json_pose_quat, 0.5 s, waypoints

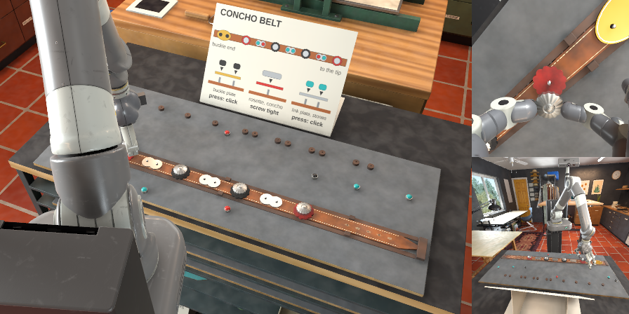R 538 119 59, 0 0 -100, 90 44 0, 28, tips 0 -28 158, 30 99 175, 0 23 160, -30 95 176. Base. Camera -344 -231 958, 69 5 -73, 7 -100 1
{"arm": {"position": [0.538, 0.119, 0.059], "rotation": [0.001, 0.531, 0.847, -0.001], "gripper": 0.028, "thumb": [0.000, -0.028, 0.158], "index": [0.030, 0.099, 0.175], "middle": [0.000, 0.023, 0.160], "ring": [-0.030, 0.095, 0.176]}, "base": [0.000, 0.000, 0.000]}

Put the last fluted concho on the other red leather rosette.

{"arm": {"position": [0.534, 0.127, 0.053], "rotation": [0.002, 0.529, 0.849, 0.002], "gripper": 0.013, "thumb": [0.000, -0.023, 0.156], "index": [0.030, 0.100, 0.175], "middle": [0.000, 0.016, 0.157]}}
